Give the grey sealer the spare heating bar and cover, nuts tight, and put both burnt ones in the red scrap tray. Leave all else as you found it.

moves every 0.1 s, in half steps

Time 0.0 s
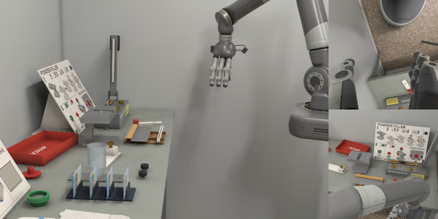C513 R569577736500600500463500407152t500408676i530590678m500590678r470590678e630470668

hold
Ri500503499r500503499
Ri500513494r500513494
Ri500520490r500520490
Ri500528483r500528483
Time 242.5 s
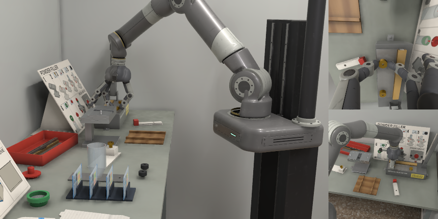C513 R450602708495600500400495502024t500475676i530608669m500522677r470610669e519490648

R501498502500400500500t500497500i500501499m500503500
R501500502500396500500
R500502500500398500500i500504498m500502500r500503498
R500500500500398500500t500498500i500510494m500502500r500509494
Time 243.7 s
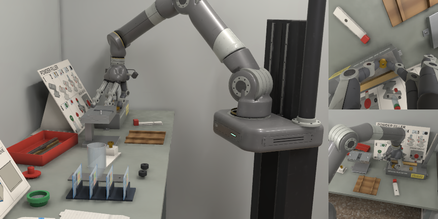C513 R450602708496600496436495423018t500478674i530610669m500519676r470616664e524492657

R502502499500604500500i500498502r500492506
R502502499500604500500i500501500r500492505
R500502500500604500500r500492505
R499502498500602500500m500475490r500492505
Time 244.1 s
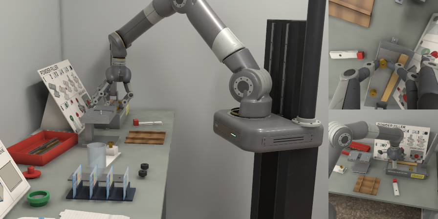C513 R450602708494600500400494492018t500478674i530608670m500519676r470606671e521491650

R501502497500594500500t500512496m500481493
R500500500500550500500t500504499m500494498r500501500
R500498500500498500500t500499500m500501500r500504497
R500498500500448500500t500498500m500502500r500504497
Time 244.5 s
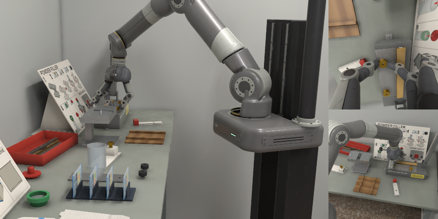C513 R450602708495600501401494515021t500477675i530608671m500521677r470606671e519490647

R500500500500412500500t500497500m500503500
R500500500500398500500
R501500502499398498500
R498500501499398498500i500502499r500501499
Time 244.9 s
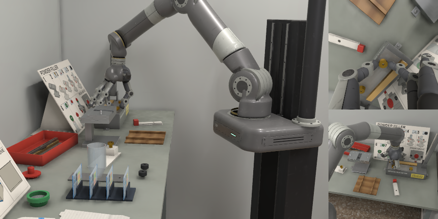C513 R450602708496600498413495450026t500474675i530608671m500523677r470608670e522491653

R498500501500398500500t500500501i500514489m500501501r500517487
R500500500500398500500i500517487m500500501
R500500500500398500500t500509497i500511491m500486495r500509494
R500504500500430500500t500522491i500501499m500467485r500495504
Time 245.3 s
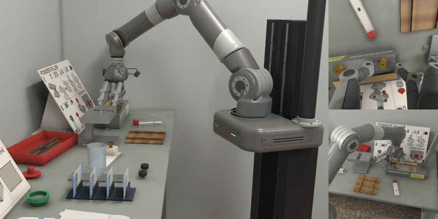C513 R450602708499600495481495402019t500477675i530621661m500519676r470623659e524493659

R500504500500480500500t500504499i500503498m500496499r500501499
R500500500500532500500t500511497i500502498m500484495r500499501
R500502500500576500500t500519492i500498501m500471487r500494504
R500502500500600500500t500522491i500492506m500468484r500492506
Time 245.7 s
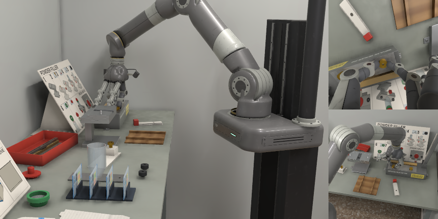C513 R450602708497600495450495414018t500478674i530619662m500519676r470617664e524493658

R502502499500604500500t500520492i500492506m500470486r500492506
R502502499500604500500t500518493i500492506m500474488r500492505
R500502500500604500500t500517494i500492505m500475490r500492505
R500502500500602500500t500515495i500492505m500477491r500492505
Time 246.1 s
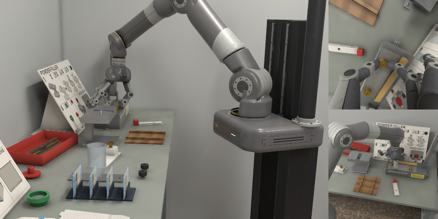C513 R450602708495600499403495476018t500478675i530609669m500519676r470607670e521491652

R500502500500602500500i500492505m500478491r500492505
R500502500500588500500t500510497i500496502m500485495r500496502
R500500500t500502499i500502499m500496499r500502498
R500498500500502500500t500499500i500505497m500501500r500505497
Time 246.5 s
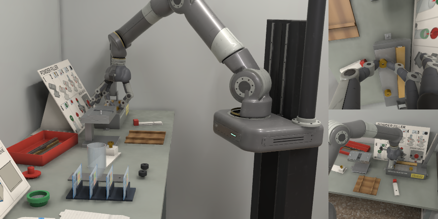C513 R450602708495600501403495524020t500477675i530605671m500520677r470604672e519491647

R500500500500492500500t500498500i500505497m500502500r500505497
Rt500497500m500503500
hold
hold
R500498500502454499500t500498500i500506496m500502500r500507496
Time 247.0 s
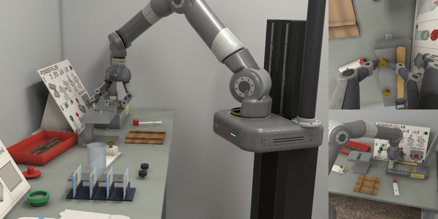C513 R450602708495600501403495522026t500474675i530609669m500523677r470607670e519491647

R500498500502410499500t500498500i500511492m500503500r500511492
R501500502500398500500i500512491m500503501r500513491
R500500500500398500500t500498500i500509493m500503501r500510492
R500500500500396500500i500506495r500506495
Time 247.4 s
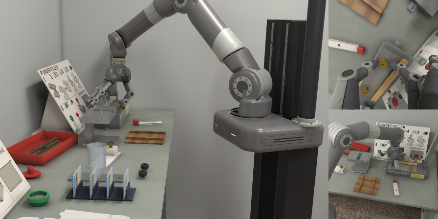C513 R450602708495600498413495450031t500472675i530621660m500526678r470622660e522491653

R500500500499396498500t500501500i500504497m500499500r500503497
R500502500499398498500t500504500m500496500
R498502501500400500500
R500502500500430500500t500504500m500496500
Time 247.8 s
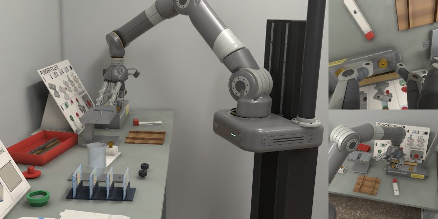C513 R450602708499600495475495403026t500474675i530625657m500523678r470621660e524493659

R500502500500480500500i500499501m500495499r500503497
R499500498500532500500t500512496i500496503m500480493r500500499
R500500500500576500500t500502500i500499500m500495499r500503497
R500500500500598500500t500509497i500497502m500487495r500501499
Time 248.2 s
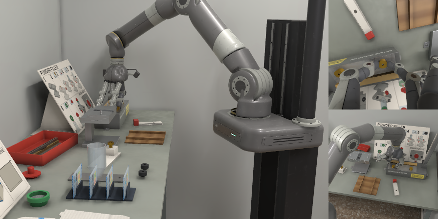C513 R450603708499600495467495406019t500477675i530622659m500519677r470619662e524493658

R502498499500604500500t500514495i500492506m500479491r500498501
R500500500500604500500t500511496i500492506m500483493r500494504
R500498500501604502500i500492506m500484494r500494504
R502498499501604502500t500509497i500492505m500487495r500497502
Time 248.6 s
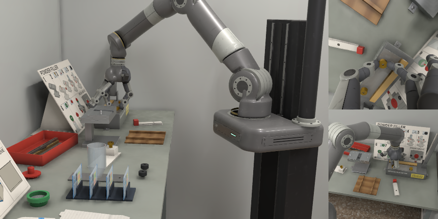C513 R450603708496600498410495458019t500477675i530615664m500519677r470611668e521491652

R502500499500602500500t500508498i500492505m500488496
R500498500500586500500t500505498i500496502m500492497r500502499
R500496500t500501500i500503498m500498500
R500496500500488500500t500499500i500506496m500501500
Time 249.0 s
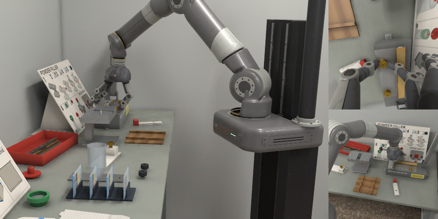C513 R450602708495600502403495524020t500477675i530609668m500520678r470607671e519491646

R500496500500440500500t500498500i500505497m500502500r500501499
R500498500500408500500t500497499m500503499
R500500500500398500500t500497499
R500500500500398500500m500502500
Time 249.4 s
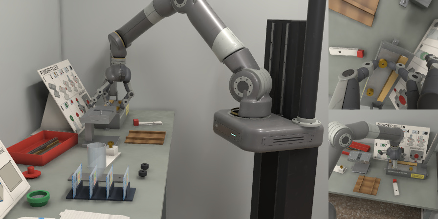C513 R450602708495600498407495465026t500474675i530614665m500523677r470604673e522491652

R500500500500396500500t500499500i500503498m500503500r500509494
R500500500500396500500t500501501i500511492m500499501r500521484
R500502500500398500500t500502501m500497501
R498502501500402500500t500503501
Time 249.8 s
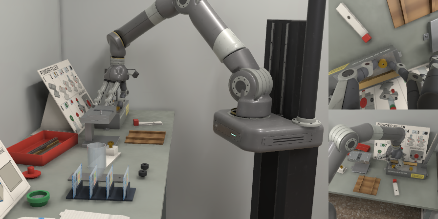C513 R450602708498600495461495408027t500473675i530623658m500523678r470617663e524493658

R498502501500440500500t500501500m500498499
R500502500499492498500t500509497i500498502m500486495r500502498
R500500500500542500500t500516494i500494505m500475490r500498502
R502500499500582500500t500516494i500492507m500475490r500494505
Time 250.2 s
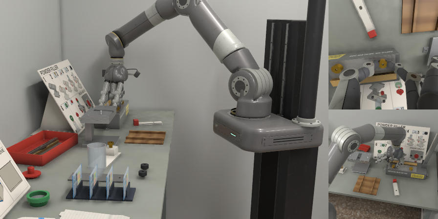C513 R449603708499600495479495402020t500476675i530624658m500519677r470620661e524494659

R502498499500600500500t500514495i500492506m500478491r500492506
R502500499500604500500t500512496i500492506m500481493r500492506
R502498499500604500500t500511497i500492506m500484494r500494504
R502500499500604500500t500509497i500492505m500485494r500494504
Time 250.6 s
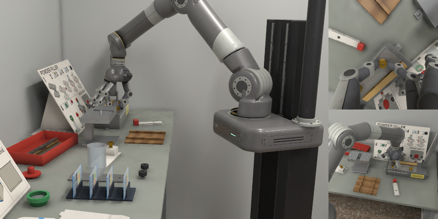C513 R450603708495600497412495452019t500477675i530613667m500519677r470611668e522491653

R502500499500604500500t500508497i500492505m500487495r500495503
R502500499500602500500t500507498i500494504m500489496r500495503
R501498497500578500500t500504499i500499501m500494498r500499501
R501496497500530500500t500501500i500503498m500499500r500503499
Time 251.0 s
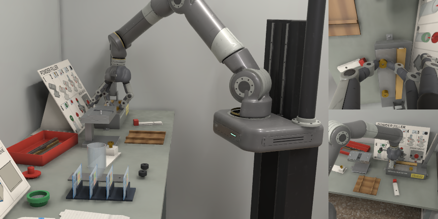C513 R450603708495600501402495517019t500477675i530606671m500519677r470606671e519491647

R500496500500478500500t500499500i500504497m500501500
R500498500500432500500t500497500i500503498m500502500
R500498500500404500500t500496500m500503500r500502498
R501500502500396500500
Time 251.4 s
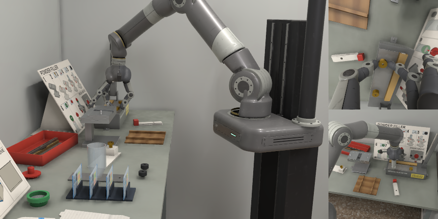C513 R450602708495600499402495480025t500474676i530609669m500522678r470607671e521491650

R501500502500396500500t500498500i500501499m500503500r500505497
R500500500500398500500i500508494m500503500r500510493
R498500501500398500500t500504500i500515488m500497500r500519485
R498502501500396500500t500505499i500512490m500492498r500515488
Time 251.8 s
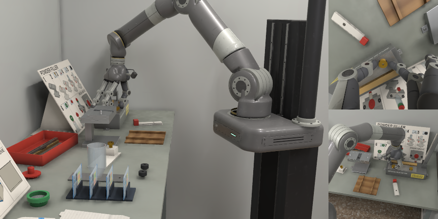C513 R450602708497600495446495416029t500473676i530616664m500525678r470614666e524493657

R498502501500404500500t500502500i500508493m500497500r500511491
R502502499500450500500t500508498i500502499m500488496r500505495
R500502500500502500500t500515495i500496504m500478491r500498501
R500500500500552500500t500518493i500493506m500473488r500492506
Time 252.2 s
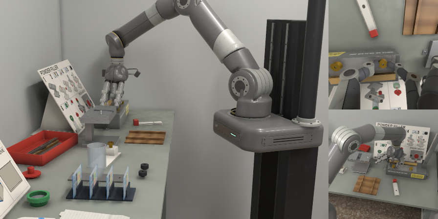C513 R450602708499600495485495401020t500477675i530624658m500520677r470622659e524494660

R500500500500588500500t500514495i500492506m500478491r500492506
R502500499500602500500i500492506m500480492r500492506
R502500499500604500500t500511497i500492506m500483494r500492505
R502500499500602500500t500510497i500492505m500484495r500492505
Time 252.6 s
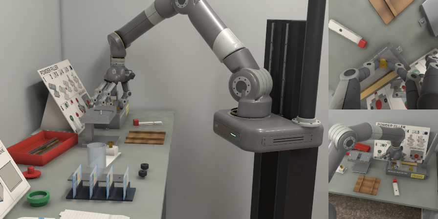C513 R450603708496600496428495431018t500478675i530614665m500519677r470613666e523492655

R501500497500602500500t500509497i500492505m500486495r500492505
R501500497500604500500t500507497i500492505m500487495r500492505
R499500498500604500500t500506498i500492504m500489496r500492504
R499500498500570500500t500503499i500498501m500495498r500499501
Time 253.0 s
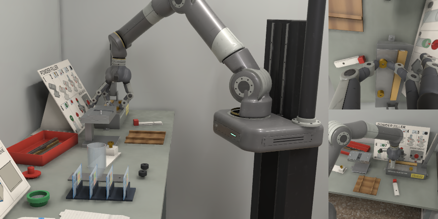C513 R450602708495600501401495514019t500477675i530603673m500519677r470602673e519491648

R499498498500520500500t500501500i500505497m500500501r500505497
R500496500500494500500t500499500m500502500
Rt500497500m500503500
Rt500496500m500503500
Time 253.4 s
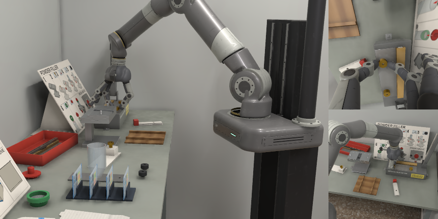C513 R450602708495600501403494522023t500475676i530607670m500522678r470606670e519490647

Rm500503500
Ri500505497m500503500r500505497
R502500499500480500500t500498500i500511493m500503500r500511493
R500500500500438500500i500513491r500512492
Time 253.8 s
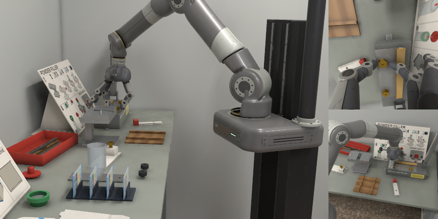C513 R450602708495600501402495519029t500472676i530610668m500525678r470609668e519490647

R501500502500406500500i500510492r500511492
R501500502500398500500i500506494m500501500r500507494
R500500500500398500500i500505496r500505496
R500500500500398500500
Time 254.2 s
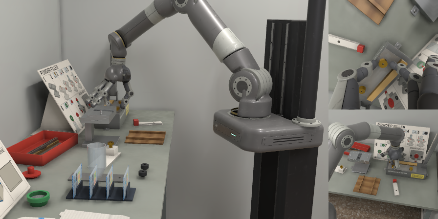C513 R450602708495600497418495443032t500471676i530620661m500527678r470623659e523491654

R500500500500398500500t500505500m500495500r500502498
R498500501500398500500
R498502501502406499500m500495500
R500504500500450500500t500504499i500502498m500494498r500499500
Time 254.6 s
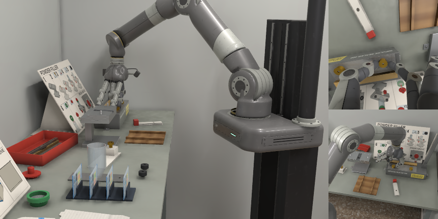C513 R450602708499600495481495402024t500475676i530623659m500522678r470624657e525494659

R500502500500502500500t500511496i500499501m500483494r500494505
R499500498500552500500t500515495i500494505m500478491r500493506
R499500498500588500500t500513495i500491507m500480492r500492506
R502498499500602500500t500512496i500491507m500482493r500492506
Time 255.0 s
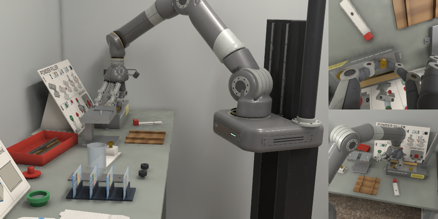C513 R450603708497600496451495413019t500478675i530617664m500519677r470618663e524493657

R502498499500602500500t500510497i500492506m500484495r500492506
R500498500500602500500i500492505m500485495r500492505
R500500500500604500500t500508497i500495503m500487495r500492505
R501500497500604500500t500507498i500496502m500489496r500492505
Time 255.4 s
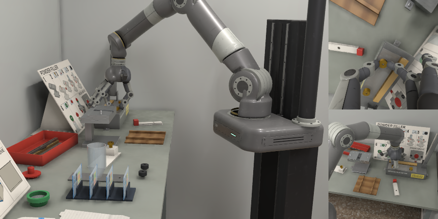C513 R450603708495600499403495474019t500477675i530607670m500520677r470608669e521491651

R499500498500602500500t500506498i500495503m500491497r500492504
R500498500500570500500t500503499i500498501m500496499r500498501
R499496498500520500500t500500499i500502499m500500501r500505497
R499496498501468497500t500499500m500501500
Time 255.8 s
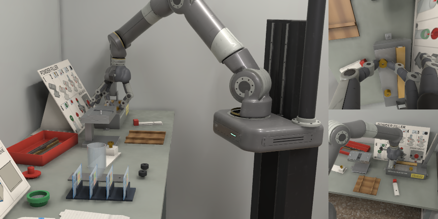C513 R450602708495600501403495524021t500476675i530604672m500520678r470602672e519491647

R500498500501424493500t500498500m500502500
R500500500500402491500t500497500m500504499
R501502502500398496500t500496500
R500500500499398498500t500498500
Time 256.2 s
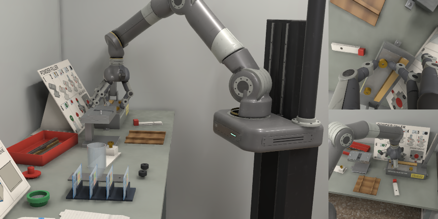C513 R450602708500600500410499457027t500473675i530607670m500524678r470608669e520492652

R500498500500396500500t500499500i500506496m500502500r500506496
R498500501500396500500t500499500i500511492m500502500r500511493
R500502500500398500500i500511491r500512492
R500504500500412500500t500504500i500512490m500496500r500512491
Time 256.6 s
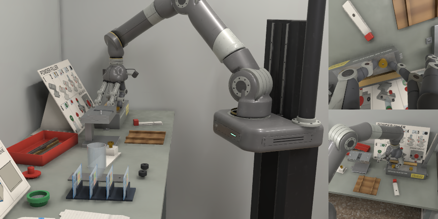C513 R450602708500600499468500405031t500472676i530616664m500526678r470618663e523493657

R500504500500450500500m500496500
hold
Rt500501500m500499500
Rt500509497i500498502m500486495r500499501
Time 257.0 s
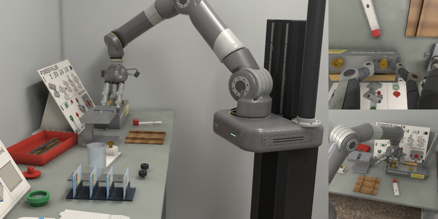C513 R450603708500600500489500401024t500476676i530624657m500522677r470624657e524493658

Rt500520492i500493506m500470487r500495504
Rt500529486m500458477r500492507
Rt500526488i500492506m500462480r500492506
R500498500500508500500t500525489i500492506m500464481r500492506
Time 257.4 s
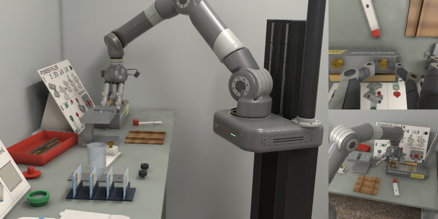C513 R450603708500600499489499401017t500478674i530617663m500519676r470617663e524493658

R500498500500532500500t500523490i500492506m500466483r500492506
R500500500500554500500t500522491i500492505m500467484r500492505
R500500500500562500500t500521491i500492505m500468485r500492505
R502500499500564500500i500492505m500469485
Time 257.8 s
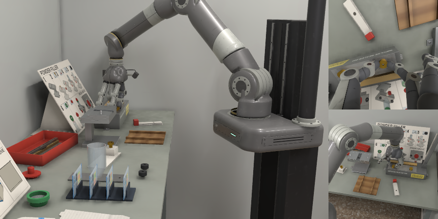C513 R450603708500600499456499410018t500478675i530607670m500519677r470607670e523493656

R502500499500564500500t500520492i500492505m500469486r500493504
R502500499500556500500t500513495i500496502m500479492r500496502
R500498500502532499500t500503499i500503498m500495498r500501499
R500498500t500499500i500506497m500501500r500504498
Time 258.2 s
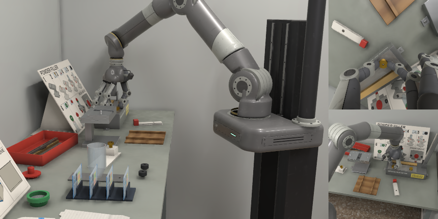C513 R450603708500600499427499432019t500478675i530600674m500520677r470602673e521493654

R500496500500496500500t500498500i500505497m500502500r500504498
R500494500500490500500t500497500m500502500
hold
Rm500501499
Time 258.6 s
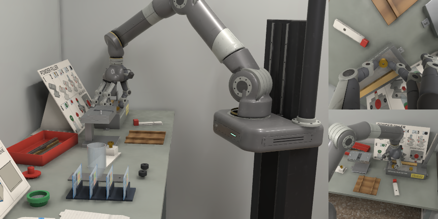C513 R450602708500600500429500430026t500474675i530606671m500523677r470606671e521492654

Ri500504498m500501500r500504498
Rt500498500i500511493m500502500r500511492
R501502497499512503500i500513490m500503501r500511492
R501504497496552506500t500498501i500510492r500506495
R502504499495576507500t500503501i500509492m500497501r500512490
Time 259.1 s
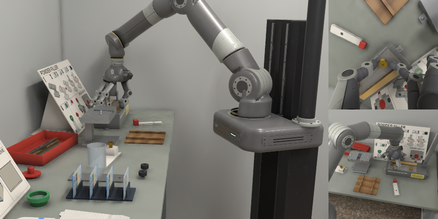C513 R450602708498600499418498443030t500472675i530618662m500526678r470614666e521492653

R501504502496550506500
Rt500505500m500495500
Rt500505499i500501500m500493498r500505496
Rt500507497i500495504m500489496r500500499
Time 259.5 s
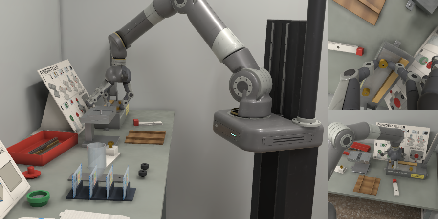C513 R450603708495600498407494463022t500476676i530624657m500521678r470622659e522491652

Ri500493506r500497502
R500500500500504500500t500508497i500492506m500489496r500494505
R500500500500520500500i500493506m500488496r500493505
R499500498500534500500t500509498i500493505m500487496r500492506
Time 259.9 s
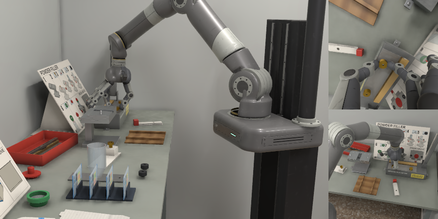C513 R450603708495600498405494469020t500477675i530616664m500520677r470617663e521491652

R501500497500538500500t500510497i500493505m500487495r500493505
R501500497500538500500t500511497i500496503m500486495r500494504
R500500500500540500500t500511496i500495503m500485494r500494504
R500500500500534500500t500507498i500498501m500489497r500498501
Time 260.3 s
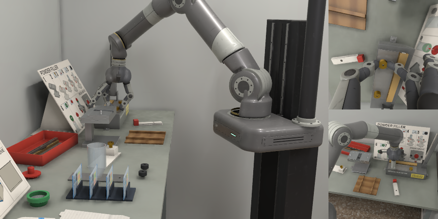C513 R450603708494600500400494499019t500477676i530610669m500519677r470609669e520491649

R500498500500520500500t500502499i500501499m500497499r500502499
R500496500500506500500t500499500m500501500r500504498
R500496500500494500500t500498500m500502500r500503498
R500494500500490500500t500497500m500503500
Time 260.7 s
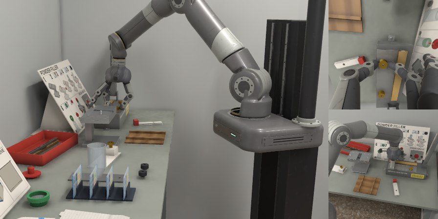C513 R450603708495600500400495505024t500475676i530610668m500522678r470612667e520491648

R500494500500494500500t500497499m500503499
hold
Rt500498500i500507495m500502500r500506496
Ri500510492m500502501r500509493
